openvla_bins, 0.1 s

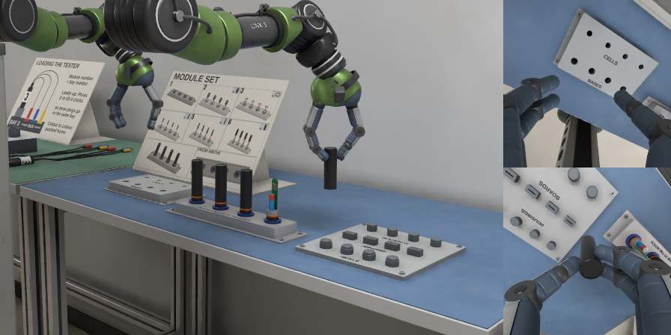R 149 -29 1290, -3 98 21, -100 -1 -6, 15, tips 0 -15 145, 12 17 146, -12 17 146. L -271 -106 1641, -2 98 21, 96 8 -28, 60, tips 0 39 146, 12 -38 147, -12 -38 147. Base. Camera 388, 2 -98 -20

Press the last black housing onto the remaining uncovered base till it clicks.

112 123 131 128 128 129 0 128 128 128 128 128 128 128 128 128 128 128 128 128 128 128 122 128 128 128 128 128 128 128 128 128 128 128 128
